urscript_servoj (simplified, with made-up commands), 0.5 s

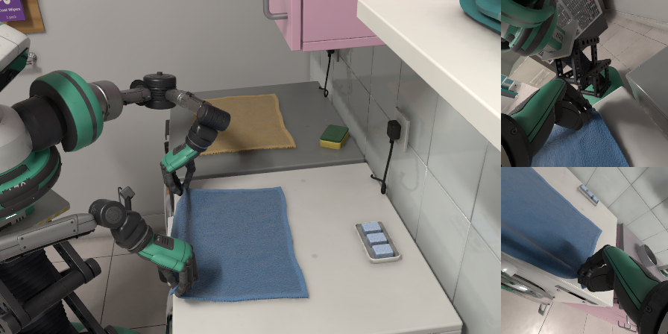R joints 103 21 -96 97 -112 55 -139, 523 89 43, 1 -1 -100, 73 68 0, 0, tips 14 40 125, 22 53 126, 3 53 126, -12 47 122, -27 49 109. L joints -20 75 33 123 116 -110 -103, 277 340 45, 1 0 -100, 73 68 1, 0, tips 15 -34 124, 22 -49 125, 4 -47 125, -13 -47 122, -28 -49 109. Torso joints 197. Camera 1142 -403 786, -55 65 -53, 78 62 -5
right: servoj([1.7958, 0.3730, -1.6785, 1.6919, -1.9569, 0.9554, -2.4293])
right: rq_move(255)
right: set_thumb([0.014, 0.040, 0.125])
right: set_index([0.022, 0.053, 0.126])
right: set_middle([0.003, 0.053, 0.126])
right: set_ring([-0.012, 0.047, 0.122])
right: set_little([-0.027, 0.049, 0.109])
left: servoj([-0.3484, 1.3109, 0.5809, 2.1452, 2.0264, -1.9195, -1.8059])
left: rq_move(255)
left: set_thumb([0.015, -0.034, 0.124])
left: set_index([0.022, -0.049, 0.125])
left: set_middle([0.004, -0.047, 0.125])
left: set_ring([-0.013, -0.047, 0.122])
left: set_little([-0.028, -0.049, 0.109])
set_torso([0.197])

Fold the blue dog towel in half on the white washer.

right: servoj([1.8331, 0.3423, -1.6388, 1.6379, -1.8828, 0.9940, -2.4806])
right: set_thumb([0.021, 0.081, 0.101])
right: set_index([0.019, 0.028, 0.114])
right: set_middle([0.005, 0.040, 0.119])
left: servoj([-0.3003, 1.3677, 0.6002, 2.0961, 2.1075, -1.9571, -1.7912])
left: set_thumb([0.021, -0.073, 0.104])
left: set_index([0.018, -0.025, 0.113])
left: set_middle([0.005, -0.036, 0.118])
